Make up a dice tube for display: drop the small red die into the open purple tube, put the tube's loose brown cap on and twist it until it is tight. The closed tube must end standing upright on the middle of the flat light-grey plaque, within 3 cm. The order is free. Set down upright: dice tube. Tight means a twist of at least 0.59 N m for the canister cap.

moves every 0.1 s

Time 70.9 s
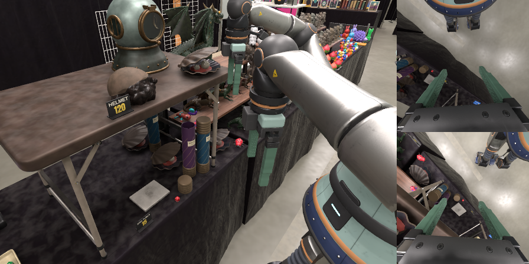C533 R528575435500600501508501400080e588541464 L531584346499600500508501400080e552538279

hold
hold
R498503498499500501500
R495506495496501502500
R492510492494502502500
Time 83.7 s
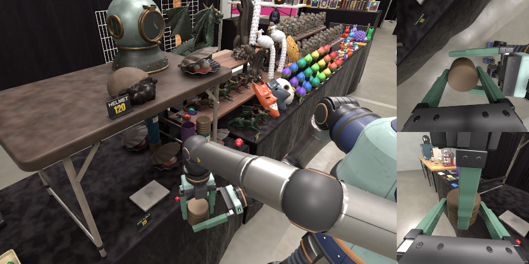C533 R493646362407526476475500597079e592652428 L499644363500600500597500525068e541566309

R503504501 L500495500
R507511502 L500486500
R512522505500501500500 L500474500
R517532510500502499500 L500464500
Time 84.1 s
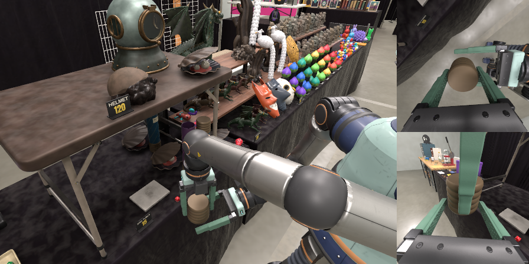C533 R496651363406526476475500597079e597652429 L499638363500600500597500525068e542563309

R512535520499507495493e523499505 L500457499
R498532533498514490500 L500455499
R487530542497518487490 L499458500
R484528545497520486500 L499464501e508486505
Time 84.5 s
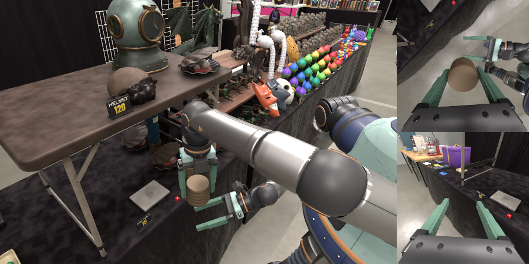C533 R496665376408537492493505600067e603652430 L498619363500600500597500525068e544556308

R484525545497521485494 L500474500e507489505
R484524545497521485500 L500481500
R484525544497521485494 L500489500
R484525543497520486500
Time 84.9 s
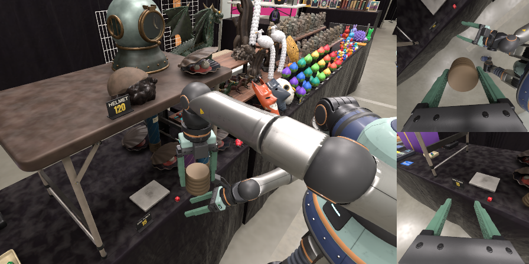C533 R489676396419556517526508596055e596653425 L499610363500600500597500525068e546552310

R485524542498520486495
R487522539498518486500e474499486 L500500500
R489519534498516488496
R491515528498514491500
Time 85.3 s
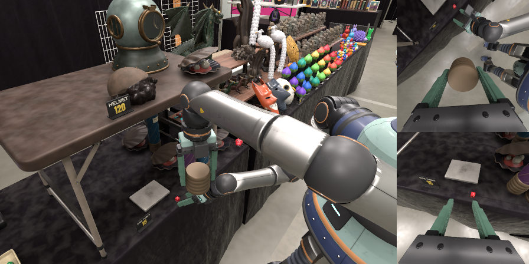C533 R483685413439571535553503585046e585653420 L499610363500600500597500525068e546552310

R493511522498511493500
R495508514499507495500
R498505508500504497500
R499501503
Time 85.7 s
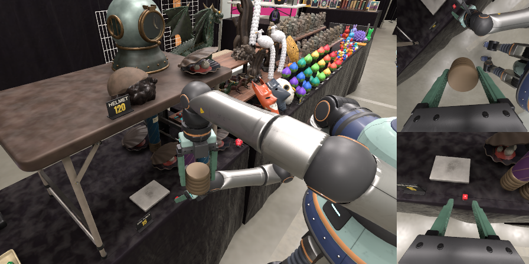C533 R481689420450576541563500578046e579652418 L499610363500600500597500525068e546552310

R500500501
hold
R500500500
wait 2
R497505503500501500494
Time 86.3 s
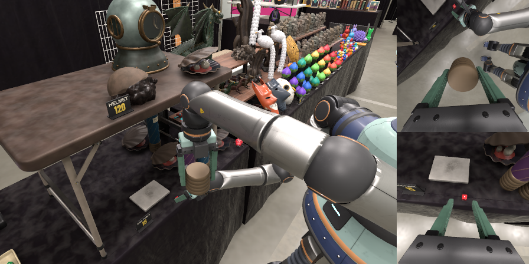C533 R481689421450576541563500577046e579652418 L499610363500600500597500525068e546552310

R495511506500503499486
R493516508499504499500
R491518509499505500500
R491517509
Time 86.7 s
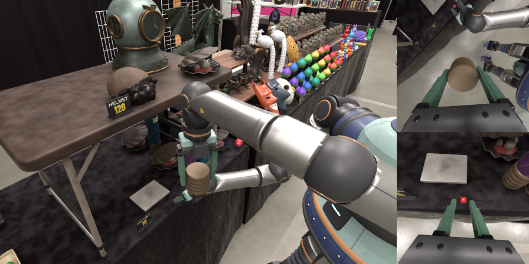C533 R478696425453577543568500573032e576651417 L499610363500600500597500525068e546552310

R491514508
R494511507500501500500
R496508504500501500468
R497504502
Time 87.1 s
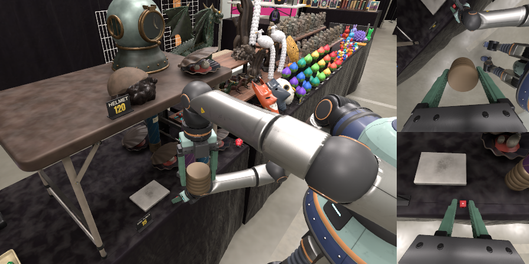C533 R476699427454577545569499572024e573650416 L499610363500600500597500525068e546552310

hold
hold
R499504500
hold
R499503500
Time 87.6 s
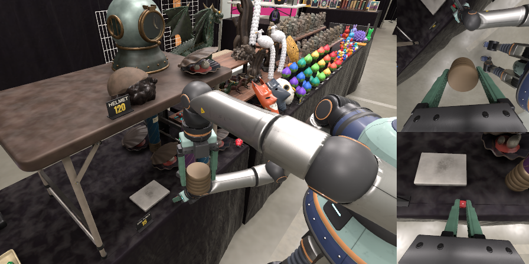C533 R475699427454577545569499572015e572649416 L499610363500600500597500525068e546552310

R499495500500499501500
R499484501502499503500
R500468503505500506500
R501457505508501508500e508503502
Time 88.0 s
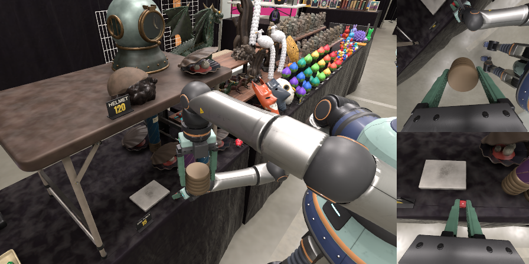C533 R475692428450573547568500573015e574650418 L499610363500600500597500525068e546552310

R504452509513503511500
R506453511516505515500
R507457513518505516500
R509462514518505516500
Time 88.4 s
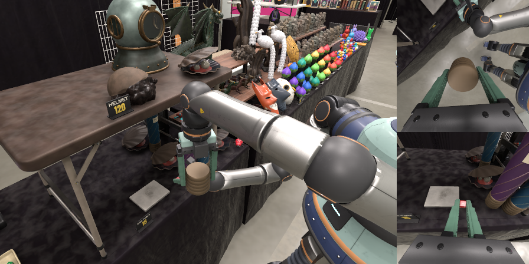C533 R477672432440550563572499569015e579651420 L499610363500600500597500525068e546552310

R511460515518507516500
R514457515518509516500
R517453516515512512500
R519450518511514509500
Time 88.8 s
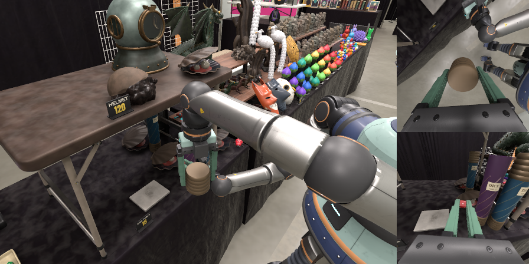C533 R483654438441519579580499560015e582652422 L499610363500600500597500525068e546552310

R519451519506515505500
R518458517502515502500
R515465513500513500500
R512473510499511499500
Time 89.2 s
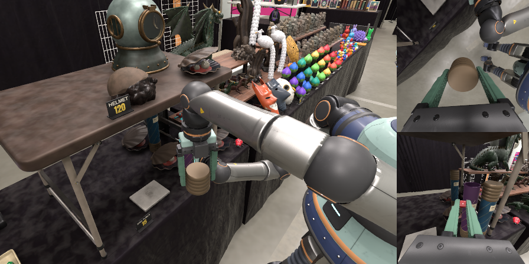C533 R491634445459512590591500542015e576650421 L499610363500600500597500525068e546552310

R509481507498508499500e489498491
R506487505498505499500e493499490
R503494503499503499500e497500494
hold
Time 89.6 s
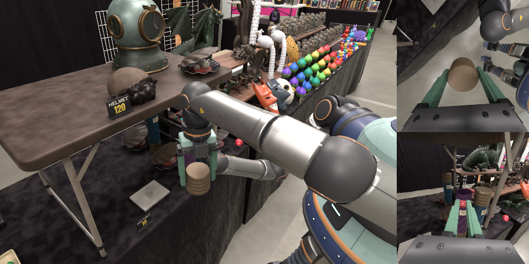C533 R493628447467515593594500533015e573649418 L499610363500600500597500525068e546552310

R500500500
hold
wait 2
R498497507502502501500
R497492516504505501500
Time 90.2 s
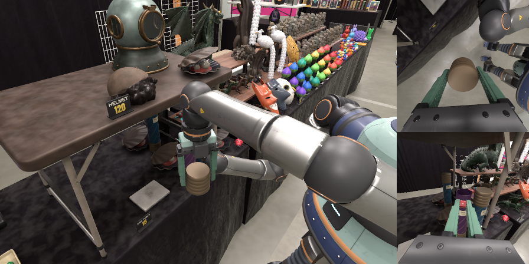C533 R493628448468514594595500532015e572649418 L499610363500600500597500525068e546552310

R495488526506508501500
R493487532506511502500
R491491532504513501500
R491496530502513500500
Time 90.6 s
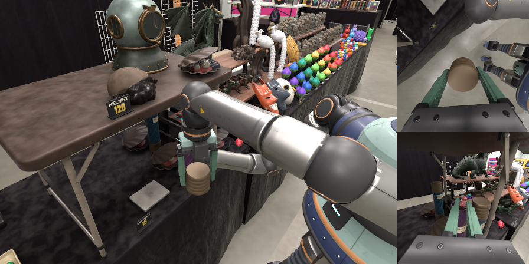C533 R490623461484505599599500516015e565645421 L499610363500600500597500525068e546552310

R492501525500511500500
R494504519499508500500
R496507512498505500500
R498509506497502500540
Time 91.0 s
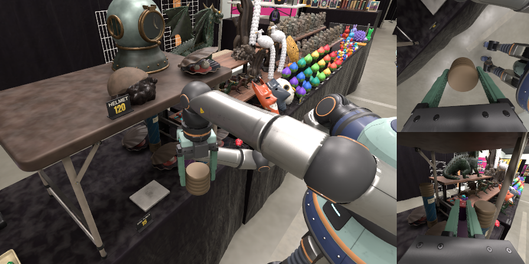C533 R488624470497506600600500503015e558640421 L499610363500600500597500525068e546552310

R499507501498500500540
R500503500499500500540
R500501500500500500540
R500500500
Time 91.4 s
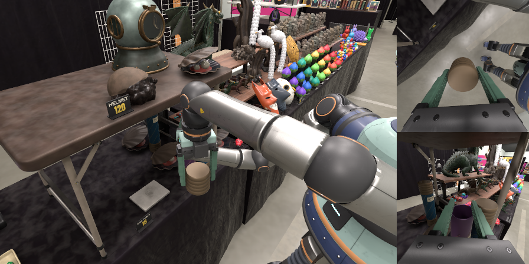C533 R488626471498508600600500502045e558640420 L499610363500600500597500525068e546552310

hold
hold
hold
hold
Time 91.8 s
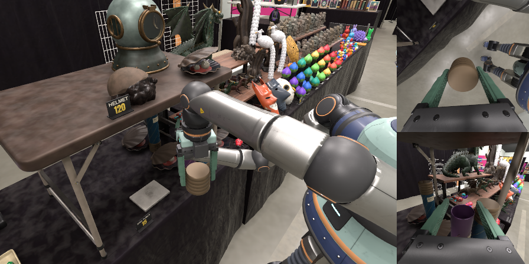C533 R488626471498508600600500502067e558640420 L499610363500600500597500525068e546552310

hold
hold
hold
R500506498498501500500
R500513497495503500500
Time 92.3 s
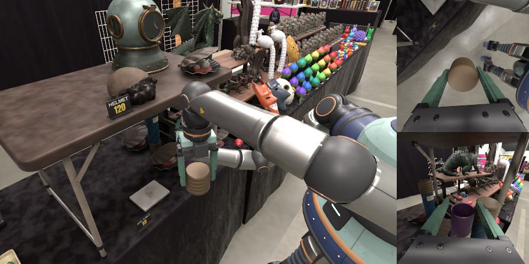C533 R488628470499510599600500501067e557640420 L499610363500600500597500525068e546552310

R500520495493505500500
R501526493491506500500
R501531494491506500500
R501533498492506500500
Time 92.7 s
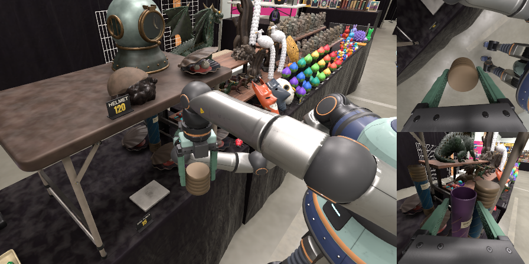C533 R488640468508522597600500492067e554639415 L499610363500600500597500525068e546552310

R500530502495504500500
R500523505497502501500
R501517505
R501512504499500500460
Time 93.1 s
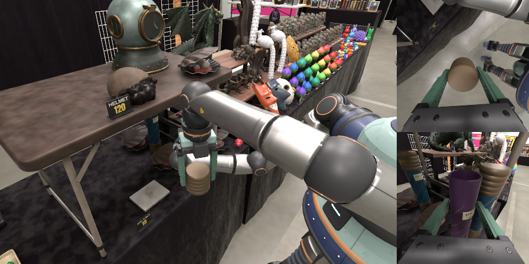C533 R489649470511526596599500489067e554638414 L499610363500600500597500525068e546552310

R500506502500500500460
R500502501500500500460
R500500500500500500490
R500499500500500500490
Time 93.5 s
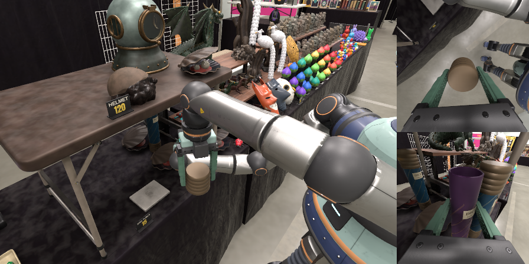C533 R488650470511526596599500489058e554638414 L499610363500600500597500525068e546552310

R500492498500499500490
R501485493500496500500
R502486481500491500500
R502491468500485500500
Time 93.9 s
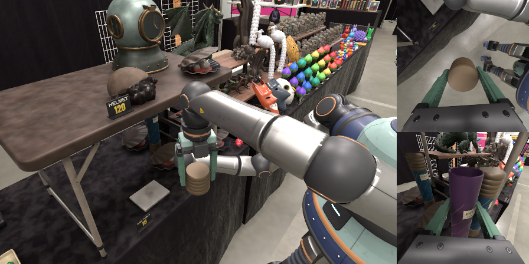C533 R489645464501527596600500499058e557641414 L499610363500600500597500525068e546552310

R502495459501481501500
R502497457501480501500
R502498458501479500500
R502498459500478500500
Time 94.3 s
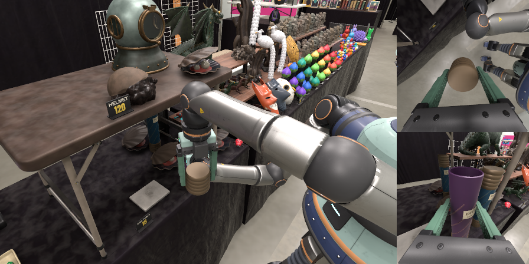C533 R489644445470526592595500531058e570649412 L499610363500600500597500525068e546552310

R502498460500478501500
R501498460501478501500
R501499461501479500500
R502499461500479500500
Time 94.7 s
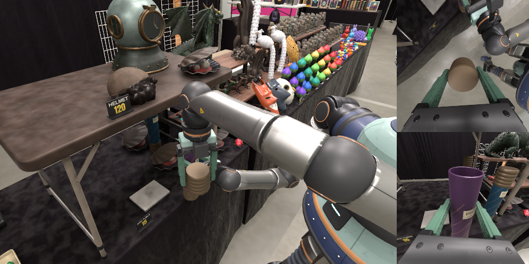C533 R490644427442526577580500560058e582653413 L499610363500600500597500525068e546552310

R502499461500478501500
R502499460500478501500
R502499460500478501500
R502499459501478500500
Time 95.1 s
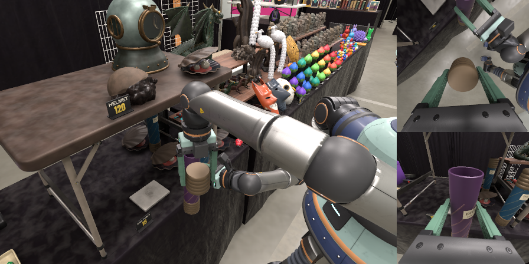C533 R491644409420526553555501583058e591655418 L499610363500600500597500525068e546552310

R503499458501478500500
R503498458500478501500
R504498458500478501500
R504499458500478501500
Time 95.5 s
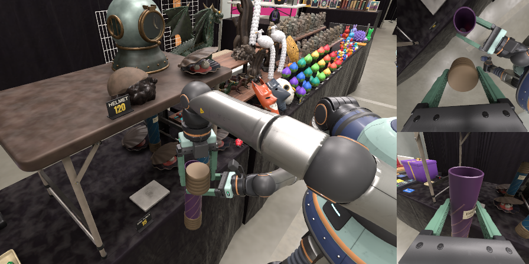C533 R493644391406526524525500597058e595654423 L499610363500600500597500525068e546552310

R505499457500478501500
R505499457500478500500
R505499460500479500500
R505498464500481501500
